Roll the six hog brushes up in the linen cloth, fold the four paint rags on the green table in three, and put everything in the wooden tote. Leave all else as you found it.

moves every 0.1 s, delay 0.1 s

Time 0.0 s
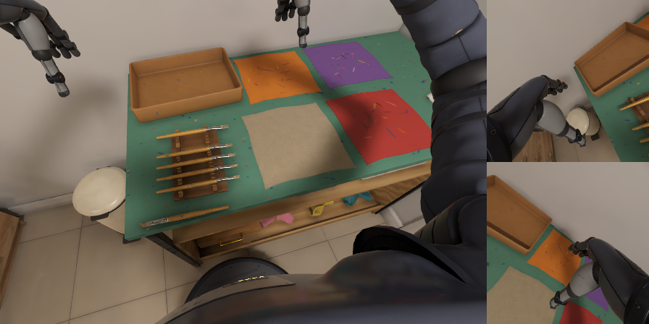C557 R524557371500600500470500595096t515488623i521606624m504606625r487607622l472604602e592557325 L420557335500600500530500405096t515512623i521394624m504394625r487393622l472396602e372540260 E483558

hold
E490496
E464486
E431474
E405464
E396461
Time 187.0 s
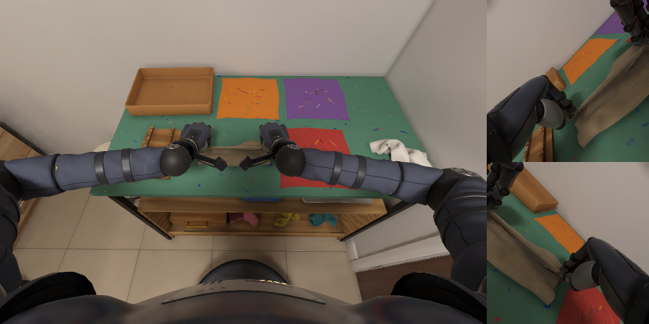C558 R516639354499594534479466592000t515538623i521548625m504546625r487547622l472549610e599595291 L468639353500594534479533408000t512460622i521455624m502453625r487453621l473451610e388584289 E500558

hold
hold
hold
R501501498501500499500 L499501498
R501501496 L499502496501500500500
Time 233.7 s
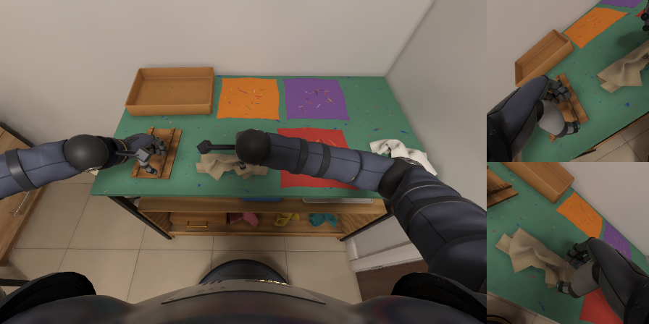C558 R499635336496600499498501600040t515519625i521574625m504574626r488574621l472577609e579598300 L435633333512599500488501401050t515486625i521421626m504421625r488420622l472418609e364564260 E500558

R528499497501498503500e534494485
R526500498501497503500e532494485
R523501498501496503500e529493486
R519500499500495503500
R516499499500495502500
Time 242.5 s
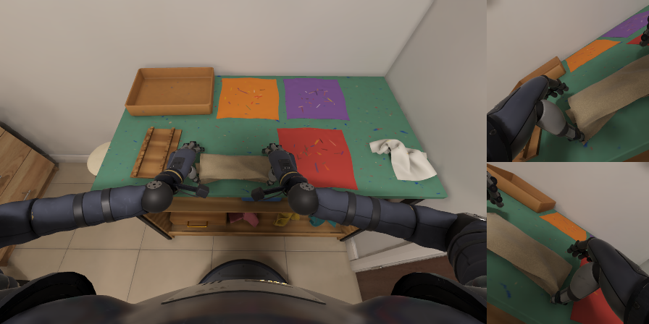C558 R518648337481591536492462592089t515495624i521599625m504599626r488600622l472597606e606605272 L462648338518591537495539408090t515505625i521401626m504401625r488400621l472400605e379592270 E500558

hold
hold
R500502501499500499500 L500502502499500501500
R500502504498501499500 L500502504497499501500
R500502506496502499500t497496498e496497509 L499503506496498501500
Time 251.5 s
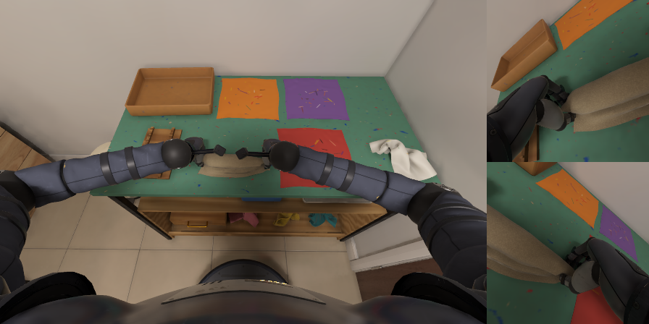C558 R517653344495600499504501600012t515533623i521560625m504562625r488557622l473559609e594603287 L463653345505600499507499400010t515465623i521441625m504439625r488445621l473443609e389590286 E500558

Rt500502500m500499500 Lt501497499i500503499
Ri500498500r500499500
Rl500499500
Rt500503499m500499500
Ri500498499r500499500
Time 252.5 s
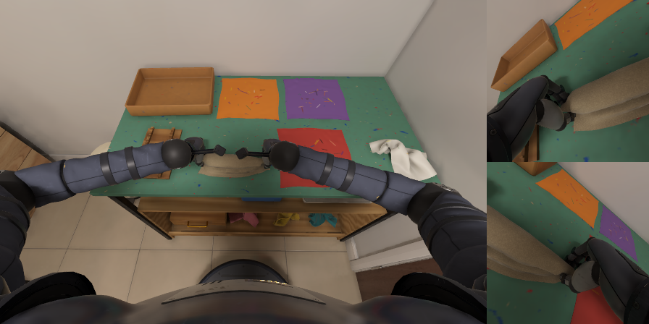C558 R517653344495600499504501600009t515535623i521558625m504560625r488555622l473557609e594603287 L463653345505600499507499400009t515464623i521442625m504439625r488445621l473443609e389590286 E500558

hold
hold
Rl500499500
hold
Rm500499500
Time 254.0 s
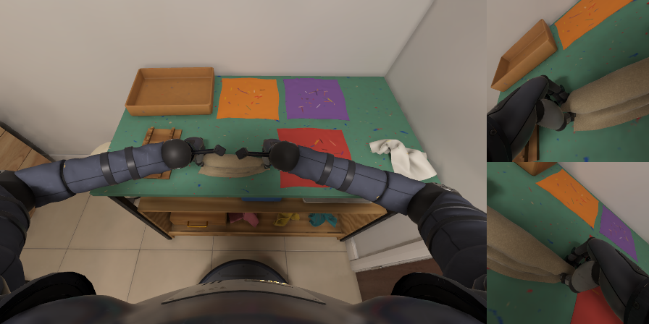C558 R517653344495600499504501600008t515535623i521558625m504559625r488554622l473556609e594603287 L463653345505600499507499400008t515464623i521442625m504439625r488445621l473443609e389590286 E500558

hold
hold
hold
hold
hold
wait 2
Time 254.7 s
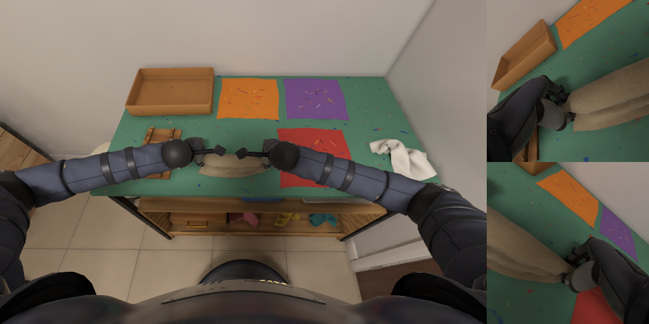C558 R517653344495600499504501600008t515535623i521558625m504559625r488554622l473556609e594603287 L463653345505600499507499400008t515464623i521442625m504439625r488445621l473443609e389590286 E500558

R500500500 L500500500
L500499500
R500499500
L500499500
Rt501501500 Li500502500
R500499500 L500499500
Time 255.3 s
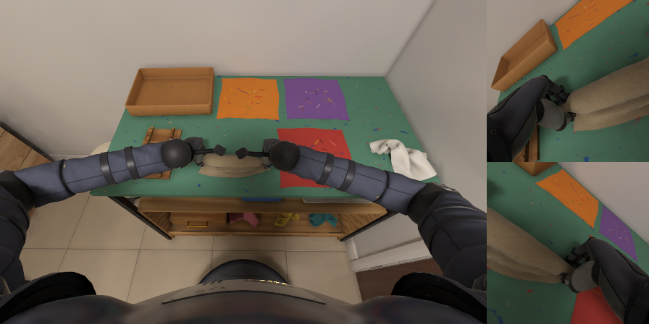C558 R517653344495600499504501600008t515535623i521558625m504559625r488554622l473556609e594603287 L463653345505600499507499400008t515464623i521443625m504439625r488445621l473443609e389590286 E500558

Re501497503 Lt500499500
R500499500 L500499500
R500498500t500501500r500499500 L501498500
R500498500i500499500 L501497500t500498500
R500497500 L500497500r500501500l500501500
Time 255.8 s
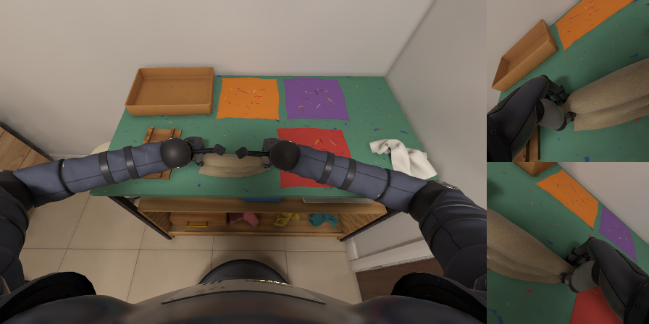C558 R517652344495600499504501600008t515535623i521558625m504559625r488554622l473556609e594602288 L463652345505600499507499400008t515464623i521443625m504439625r488445621l473443609e389590286 E500558

R500497500l500499500 L500497500i500502500m500501500
R500496500t500502500i500498500 L500496500
R500495500 L500496500
R500495500m500499501 L500495500t500498499i500502499m500501500r500501500l500501500
R500496500m500498500r500499500l500499500 L500495500i500502499
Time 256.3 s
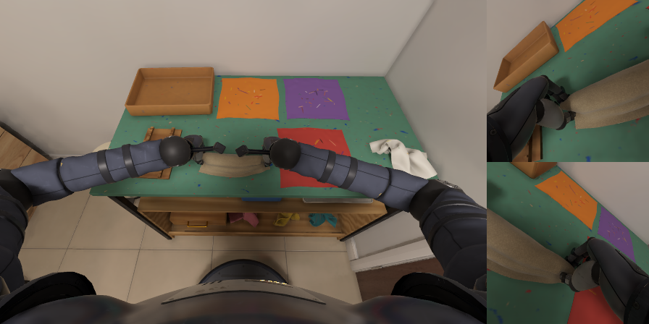C558 R517650344495600499504501600007t515536624i521557625m504559625r488553622l473555609e595601288 L463650345505600499507499400006t515463623i521444625m504440625r488446621l473444609e389589287 E500558

R500496500t500502499i500498499 L500496500m500501500
R500496500r500498500l500498500 L500497500
Rm500499500l500499500
Ri500498500 L500499499t501498500
hold
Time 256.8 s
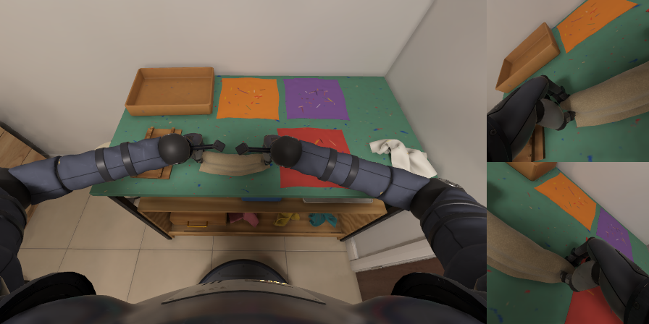C558 R517648344495600499504501600004t515537623i521556625m504557625r488552622l472553609e595601289 L463648345505600499507499400005t515463623i521445625m504441625r488447621l473445609e389588287 E500558

hold
hold
hold
hold
Rt500502500
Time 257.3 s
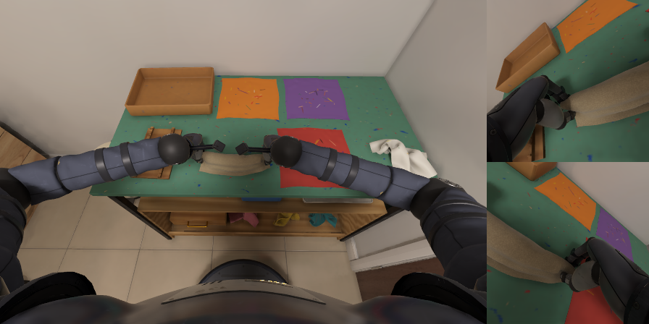C558 R517648344495600499504501600004t515537623i521555625m504556625r488551622l472553609e595601289 L463648345505600499507499400005t515462623i521445625m504441625r488447621l473445609e389588287 E500558

hold
hold
Rt501503499i500498499m500499500l500499500
Rr500499500
R500499499 L500499500
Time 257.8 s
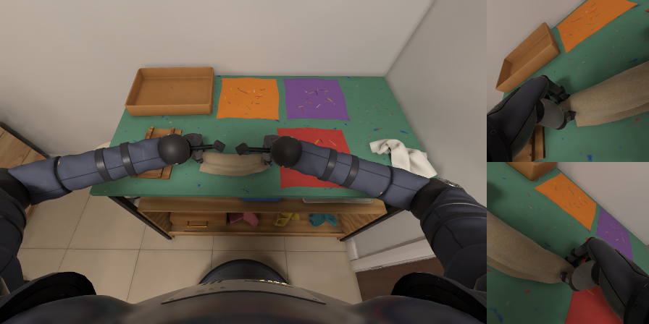C558 R517648344495600499504501600003t515538624i521555625m504556625r488551622l472553609e595601289 L463648345505600499507499400004t515462623i521445625m504441625r488447621l473445609e389588287 E500558

R500497499502500500500 L500497500502500500500
R500495500504500500500 L500495500504500500500
R500494500505500500500 L500494500505500500500
R500493500507500500500t500503500i500498500 L500493501507500500500
R500493500508500500500 L500493501508500500500
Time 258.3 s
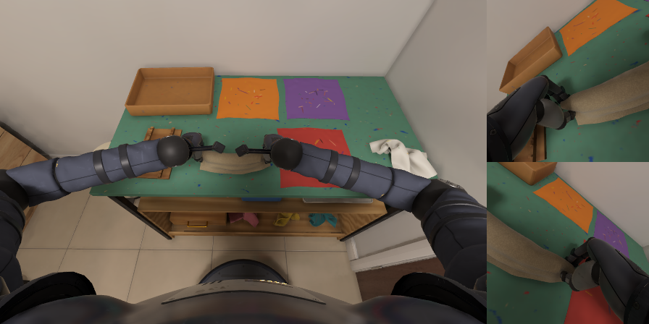C558 R517647344495600503503497600002t515538623i521555625m504556625r488551622l472552609e595601288 L463647346505600503507503400004t515462623i521445625m504441625r488447621l473445609e388589286 E500558

R500494501508500500500 L500493500508500500500e497499497
R500494501508500500500i500496499m500499500r500499500l500499500 L500493500509500500500e498499497
R500493501509500500500t501504499m500498500 L500493501509500500500
R500494501509500500500 L500494501509500500500
R500494501509500500500l500499500 L500494501509500500500
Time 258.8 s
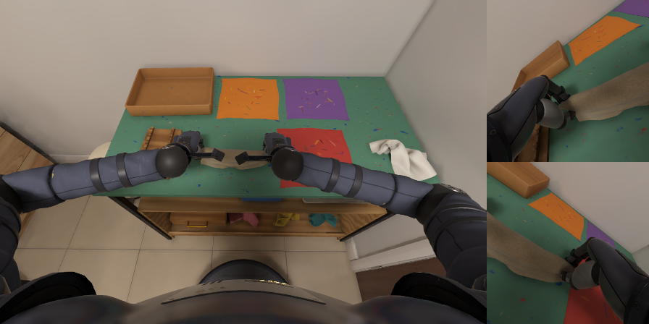C558 R517643345495598520503480598001t515539624i521555626m504555625r488550622l472552609e597602286 L463643347505598520507520402004t515462623i521445625m504441625r488447621l473445609e386589284 E500558

R500495501509500500500i499496499r500499500 L500495501509500500500
R500496501508500501500 L500496501508500500500
R500497501507500501500 L500497501507500500500
R500497501506500500500 L500497501506500500500
R500497501505500500500e501500500 L500497501505500500500
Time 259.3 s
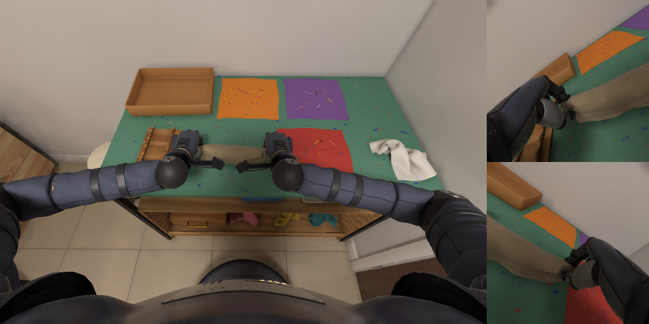C558 R517640346494593535504465594001t515539624i521555626m504554625r488549622l472551609e598604283 L463640348505593535507535407004t515462623i521445625m504441625r488447621l473445609e386591281 E500558

R500498501504500500500e501499501 L500499501504500500500
L500500500
hold
hold
hold
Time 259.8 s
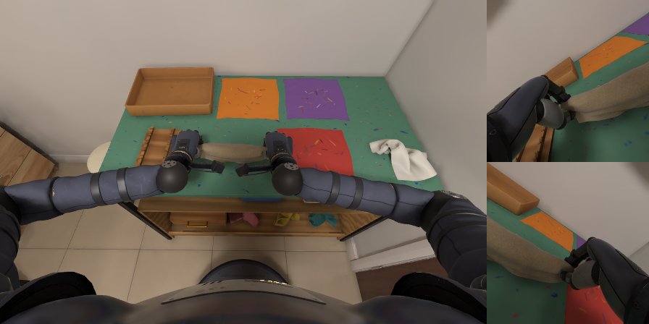C558 R517639347494591540504460591001t515539624i521555626m504554625r488549622l472551609e598604283 L463639349505591541507540409004t515462623i521445625m504441625r488447621l473445609e386592280 E500558

hold
hold
hold
Lm500501500
hold
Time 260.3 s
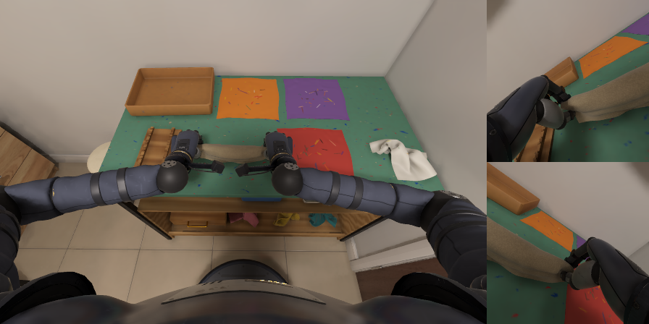C558 R517639347494591540504460592001t515539624i521555626m504554625r488549622l472551609e598604283 L463639349505591541507540409004t515462623i521445625m504441625r488447621l473445609e386592280 E500558

hold
Li500502500r500501500l500501500
hold
Lt500498500
Li500502499
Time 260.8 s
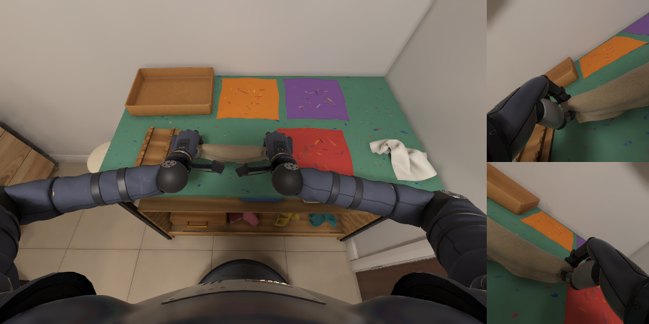C558 R517639347494591540504460592001t515539624i521555626m504554625r488549622l472551609e598604283 L463639349505591541507540409004t515462623i521445625m504441625r488447621l472445609e386592280 E500558

Lt500497499m500501500
R500500500502500500500 L500500501502500500500i500503499r500501501l500501500
R500500501505500500500 L500500501504500500500
R500500502507500500500 L501500501506500500500r500501500
R500500503508500500500 L500500502508500500500
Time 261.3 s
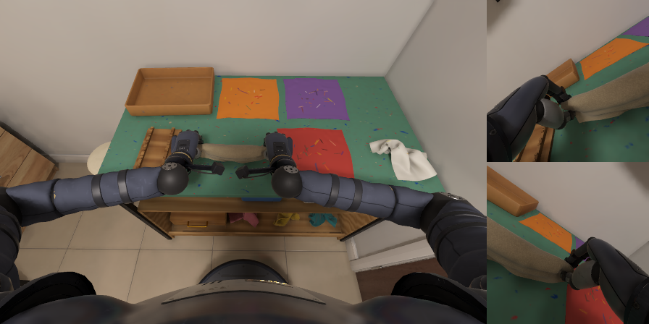C558 R517639347494589545504455589001t515539624i521555626m504554625r488549622l472551609e598604282 L463639349505589544507544410003t515462623i521446625m504442625r488448622l472446609e386593280 E500558

R500501503508500500500 L500501503509500500500e502504498
R500501502509500500500 L500501503509500500500
R500501502509500500500 L500500503509500500500
R499501503508500501500 L500501502508500500500
R499500503507500501500 L500501502507499500500
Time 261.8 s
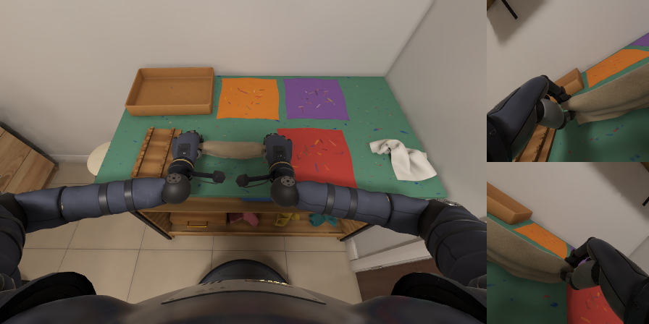C558 R517639350494581558504442581001t515539624i521555626m504554625r488549622l472551609e598607280 L463639351505581559506558419003t515462623i521446625m504442625r488449621l472447609e387596278 E500558

R500500502507500500500 L500500502507500500500
R500500501506500500500 L500500502506500500500
R500500501504500500500 L500501501504500500500
R500500500502500500500
L500500500501500500500
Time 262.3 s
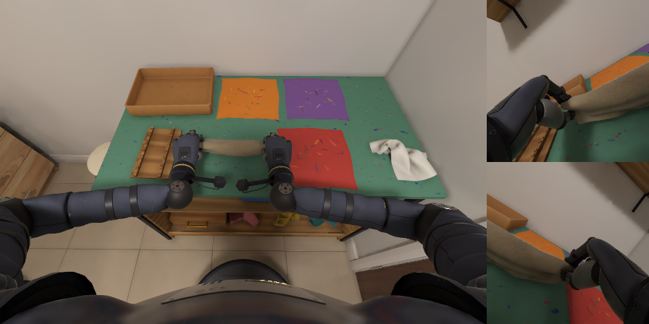C558 R517639351494575566504434575001t515539624i521555626m504554625r488549622l472551609e597608278 L463639353504575567507566425003t515462623i521446625m504442625r488449621l472447609e388598276 E500558

hold
R500500500
hold
hold
R500502499 L500502499
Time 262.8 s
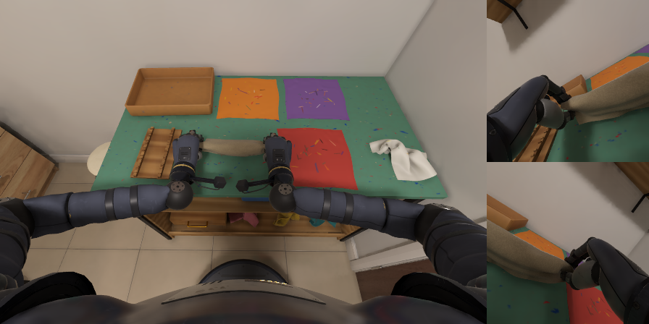C558 R517639351494574567504434575001t515539624i521555626m504554625r488549622l472551609e597608278 L463639353504574567507567426003t515462623i521446625m504442625r488449621l472447609e388598276 E500558

R500505498 L500504498
R500507497e499500500 L500507497
R500507496 L500508496
R500506495 L500507495
R500507494499500500500 L501506494499500500500
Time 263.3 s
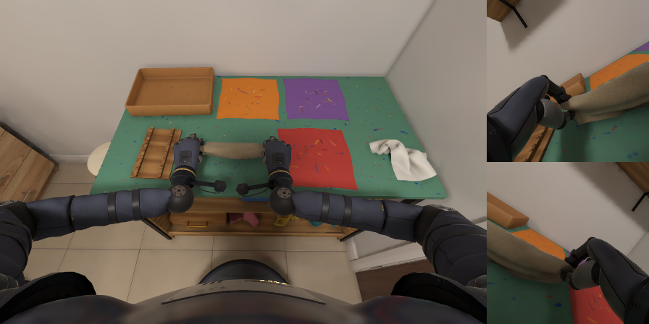C558 R517642349494574567504434575001t515539624i521555626m504554625r488549622l472551609e597609278 L463643351504574567507567426003t515462623i521446625m504442625r488449621l472447609e389600275 E500558

R500506493498500500500 L501506493498500500500
R500506492497500500500 L500506492496500500500
R500505492496500500500 L500505492496500500500
R500505493495500500500 L500504492495500500500
R500504493495500500500 L500504493494500500500e498497502
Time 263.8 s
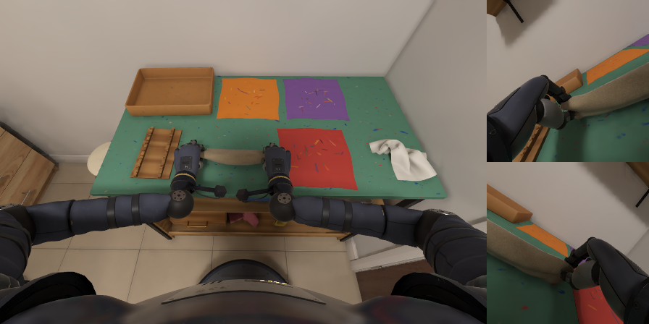C558 R517646345494578562504438578001t515539624i521555626m504554625r488549622l472551609e597610276 L463646347505578563507562422003t515462623i521446625m504442625r488449621l472447609e388600274 E500558

R500504492494500500500 L500504493494500500500e498496503
R501504493492500500500 L500504493493500500500
R501504494492500500500 L500505494492500500500
R500504495492500499500 L500504495491500500500
R500504496491500499500 L500503496491500500500
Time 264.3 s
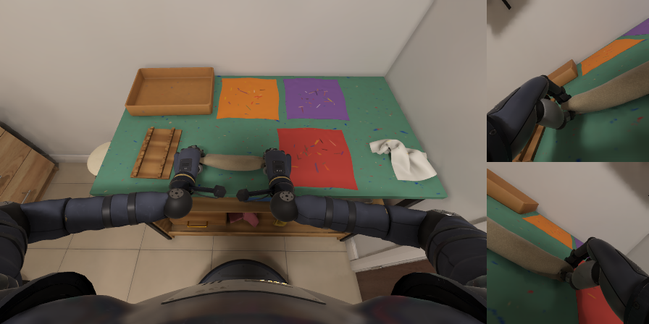C558 R517649341494586551504449586001t515539624i521555626m504554625r488549622l472551609e598610275 L463649343505586551507551414003t515462623i521446625m504442625r488449621l472447609e387599275 E500558

R500503498491500500500e501496506 L500503498492500500500
R500504498492500500500 L500504498492500500500
R500503498493500500500 L501503498493500500500
R500502499494500500500 L501501499494500500500
R500502500495500500500m500499500 L500501500495500500500
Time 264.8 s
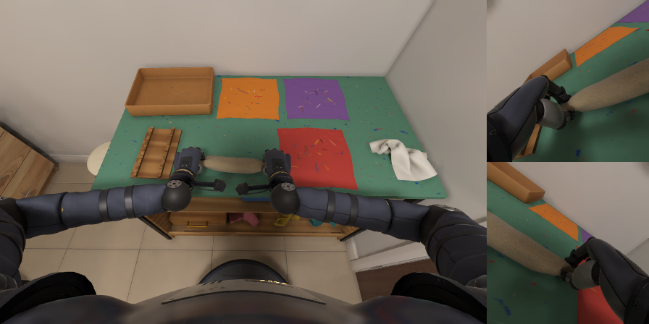C558 R517651340494592538504462592001t515539624i521555626m504554625r488549622l472551609e598608277 L463651341505592538507538408003t515462623i521446625m504442625r488449621l472447609e387597276 E500558

R500501500496500500500 L500501500496500500500
R500501500
Ri500495498m500499499l500499500 L500500500
hold
Rt500505499
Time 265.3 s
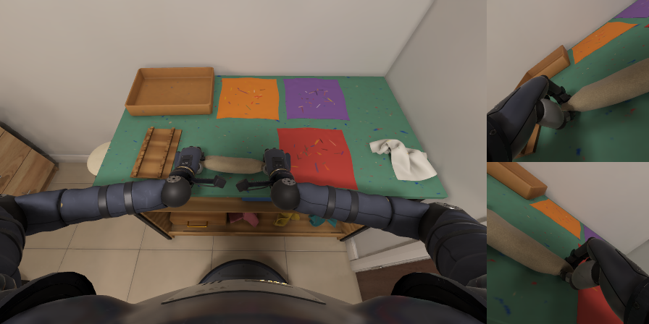C558 R517651340494594534504466594000t515539624i521554626m504554625r488549622l472550609e598608278 L463651341505594534507534406003t515462623i521446625m504442625r488449621l472447609e387596277 E500558

hold
hold
hold
hold
hold
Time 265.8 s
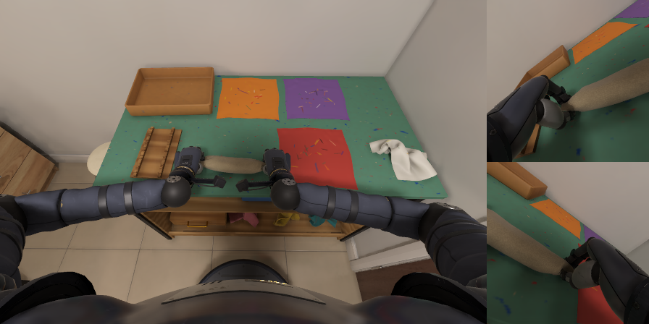C558 R517651340494594534504466594000t515539624i521555626m504554625r488549622l472550609e598608278 L463651341505594534507534406003t515462623i521446625m504442625r488449621l472447609e387596277 E500558

hold
R500500500499500500500t500502499i500497499m500501500r499502500l500502500 L500500500499500500500t501499500i499500500m500499500r500498501l500498500
R500500500497500500500t500494500i500506500m500509501r499508500l498510501 L500500500497500500500t500507501i500492501m500493501r499491501l498490501
R500500501497500500500t500484500i500517500m500512500r500518501l499522501 L500500501497500500500t500515501i500485500m500487500r499479501l498483501
R500500501497500500500t500481500i499514499m500516500r500521500l501523500 L500500501497500500500t500517501i500482500m500487500r500483500l500481500
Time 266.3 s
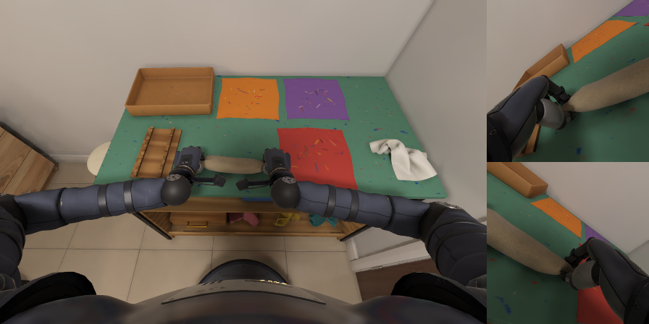C558 R517651339494595531504469595006t515537624i521557626m504558625r487553622l471555610e598607279 L463651341505595531507531405010t515465624i521442626m504438625r487444622l471441610e387596277 E500558

R500499501497500500500i500515500m500513500r501515500 L500499501497500500500m500490500r501490499l501486499
R500499500497500500500t500491500i500507500r500509499l502508499 L500500500496500500500t500508500r501493499
R500500500497500500500t500494500r500506500 L500501500496500500500t500506500l501496500
R500500501496500500500t500495501r500504500 L500501500497500500500t500506500i500499500
R500500501496500500500 L500500500497500500500l501499500
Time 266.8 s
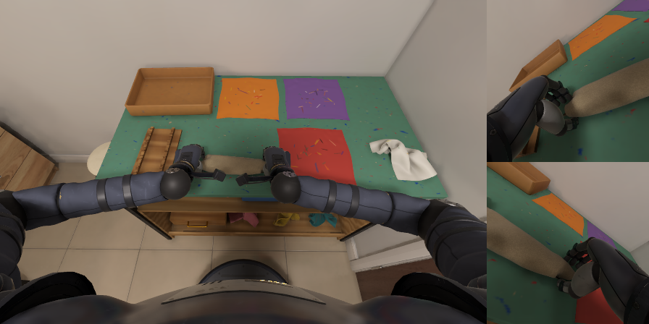C558 R517651340494596526504474597039t515520624i521574626m504574625r488574622l473576609e598607280 L463651341505597525507525403038t515479624i521426625m504426625r488426622l472423609e387595279 E500558

R499500500497500500500 L500500500497500500500
R500501500497500500500 L500500500497500500500t500504501e500495505
R500501500497500500500 L500500500497500500500
R500500501497500500500 L500500501497500500500t500501501
R500500501497500500500e500496505 L500500501497500500500
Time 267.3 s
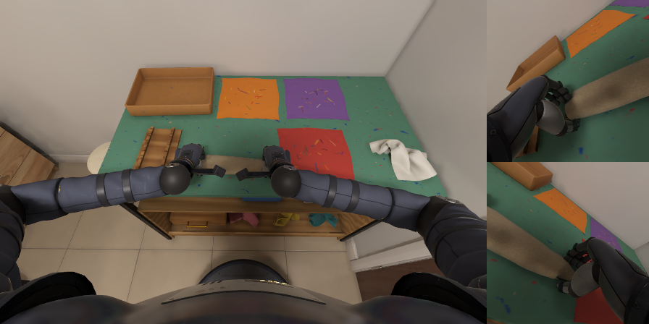C558 R517651340494598519504481598040t515519625i521574626m504574625r488575622l473576609e597606281 L463651341505598520507519402042t515483625i521426625m504426625r488425622l473423609e387593281 E500558

hold
Rt500501500 Lt500498500
Rt500502500
Lt500497499
hold
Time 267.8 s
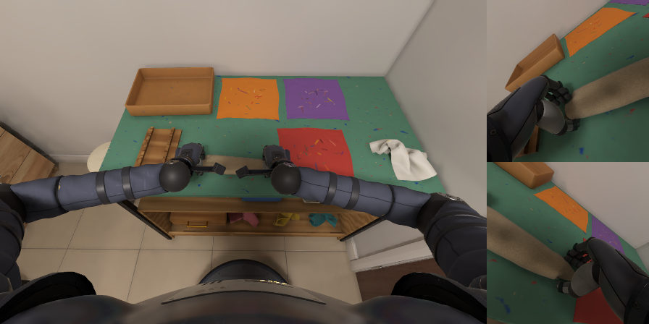C558 R517651340494598517504483598041t515518625i521574626m504574625r488575622l473576609e597605283 L463651341505598518507517402041t515482625i521426625m504426625r488425622l473423609e387593281 E500558

R502500500499500500500 L498500500499500500500
R507499500498500500500 L493500500498500500500
R511496500498500500500 L489497500498500500500
R514493501497499500500 L486493500497501500500
R512489501497498500500 L487488501497502499500
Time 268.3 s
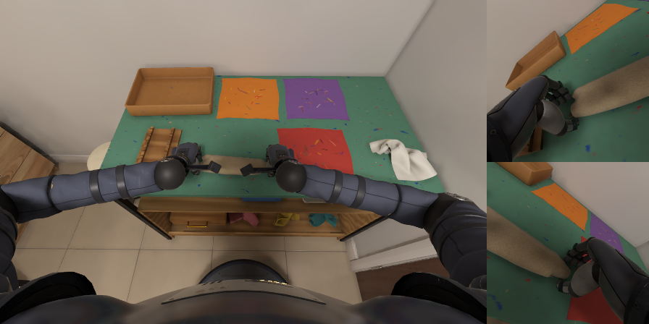C558 R521651340494599515503486599040t515519625i521574626m504574625r488575622l473576609e599603282 L459651341505599515507515401039t515480624i521426625m504426625r488425622l473423609e385591280 E500558

R510485502497497500500 L490484502497503499500
R508483502498496501500 L493483502498504499500
R507482502499496501500 L494482502498504499500
R506482502499497501500 L494482502499503499500
R504483503499497501500e507487504 L495483504499503500500
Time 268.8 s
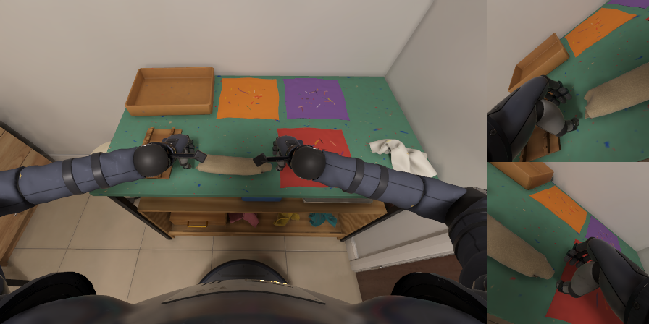C558 R526642340492599510497489599040t515519625i521574626m504574625r488575622l473576609e606597282 L455642342507599510501510401039t515480624i521426625m504426625r488425622l473423609e379583278 E500558

R504485504 L496486504499503500500
R503487504499498500500 L497487504
R502489504 L498489503500501499500
R502491503500499500500 L498491503
R502494502 L499494502500501500500
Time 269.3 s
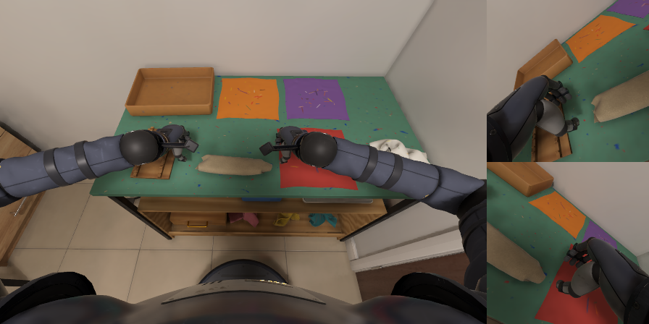C558 R527635342492599509494491599040t515519625i521574626m504574625r488575622l473576609e609592284 L453635344509599509497509400039t515480624i521426625m504426625r488425622l473423609e376579278 E500558

hold
hold
L499500500
hold
B500500496
B500500484
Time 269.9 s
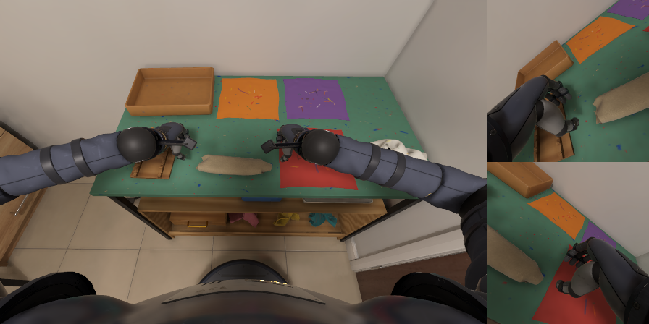C558 R528634343492599509493491599040t515519625i521574626m504574625r488575622l473576609e609591284 L452634344508599509496509400039t515480624i521426625m504426625r488425622l473423609e376578278 E500558

R500500500 B500500468
R502500500 L502500500 B500500453
L503500500 B500500441
B500500435
B500500433
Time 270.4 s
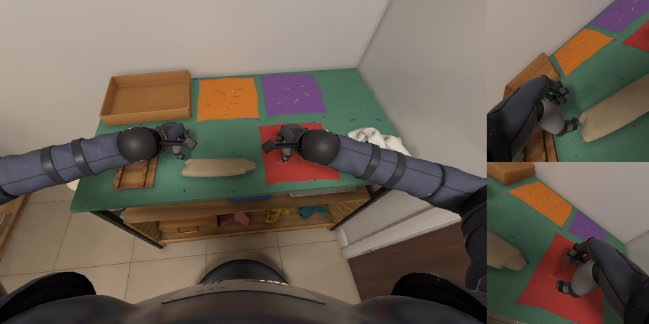C558 R528634343492599509493491599040t515519625i521574626m504574625r488575622l473576609e609591284 L453634344509599509496509401039t515480624i521426625m504426625r488425622l473423609e376578278 E500558

R500500499 B500500437
B500500444
B500500456
B500500471
R498499500 B500500488
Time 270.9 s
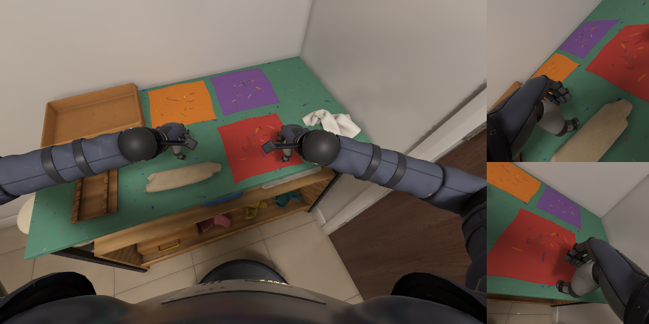C558 R528634343491599509493491599040t515519625i521574626m504574625r488575622l473576609e609591284 L453634344508599509496509400039t515480624i521426625m504426625r488425622l473423609e376578278 E500558

R497499500 L498500499
hold
L499500500
hold
hold
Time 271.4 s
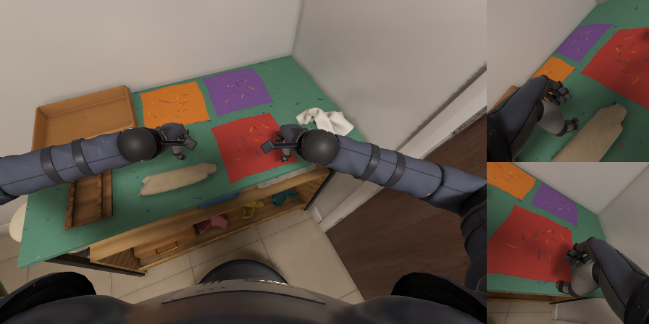C558 R528633343492599509493491599040t515519625i521574626m504574625r488575622l473576609e609591284 L453634344508599509496509400039t515480624i521426625m504426625r488425622l473423609e376578278 E500558

hold
R500500500
hold
hold
R500500509500497500500t500498500i500503500m500503500r500502500l500503500 L507500505500499500500t500504500i500497500m500496500r500497500l500497500
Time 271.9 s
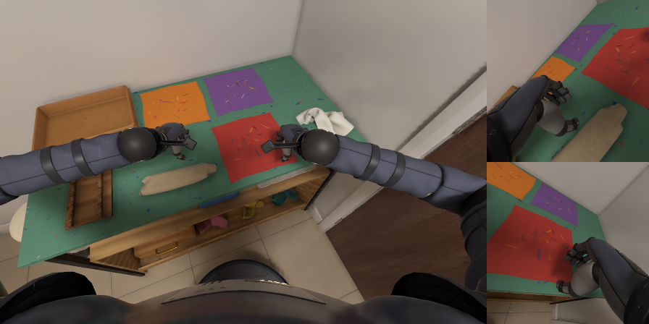C558 R528634343492599509493491599040t515519625i521574626m504574625r488575622l473576609e609591284 L453634344508599509496509400039t515480624i521426625m504426625r488425622l473423609e376578278 E500558

R500500520500494501500t500492500i500508500m500508500r500508500l500508500 L513500510500497500500t500508500i500492500m500492500r500492500l500494500
R499500528499492501500m500508500 L519500515500496499500t500508500
R499500533499490501500 L524500518500495499500l500495500
R498500536500489501500 L527500520499494499500
R497501537500489501500 L528501521499494500500
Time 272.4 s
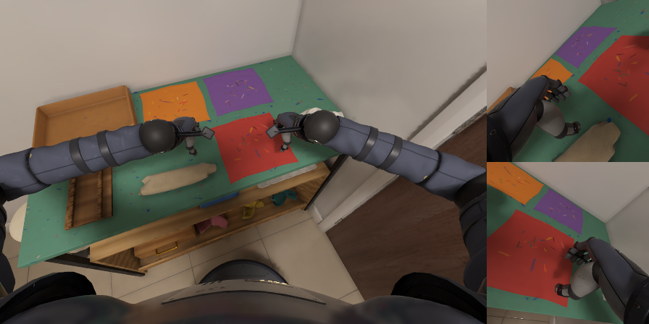C558 R527634356490599506479492598055t515512625i521582626m504582625r488583622l473584610e608589287 L462634351509599509503509400055t515488624i521418625m504418626r488417622l473416609e384582285 E500558

R496503535499489501500e489490517 L529502521499494500500e533508526
R496505533499490500500 L530504521499493500500e535508524
R495507531500490500500 L530507521500493500500e536509521
R494510529500491500500 L529511520500494499500e536509517
R494514526499492499500 L525515518499495499500
